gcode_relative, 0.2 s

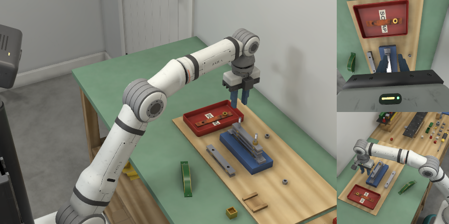R 659 109 148, 0 0 -100, 100 1 0, 30. Base. Camera -149 -980 1154, 36 70 -62, 89 -46 -1

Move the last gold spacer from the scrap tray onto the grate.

G91 G1 X6.7 Y38.6 Z-10.7
